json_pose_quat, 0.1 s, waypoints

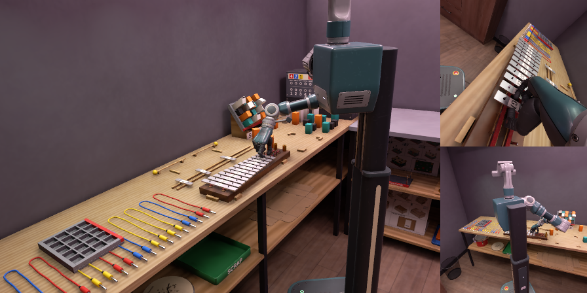R 247 -350 44, -4 3 -100, 66 75 0, 12, tips 18 28 107, 18 65 108, 7 45 63, -10 43 56, -22 42 51. Base. Camera 483 1197 670, -1 -94 -34, -100 4 -6
{"arm": {"position": [0.247, -0.350, 0.044], "rotation": [0.024, -0.355, -0.935, -0.009], "gripper": 0.012, "thumb": [0.018, 0.028, 0.107], "index": [0.018, 0.065, 0.108], "middle": [0.007, 0.045, 0.063], "ring": [-0.010, 0.043, 0.056], "little": [-0.022, 0.042, 0.051]}, "base": [0.000, 0.000, 0.000]}

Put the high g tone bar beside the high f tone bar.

{"arm": {"position": [0.247, -0.349, 0.044], "index": [0.018, 0.066, 0.108], "ring": [-0.010, 0.044, 0.056], "little": [-0.021, 0.041, 0.052]}}
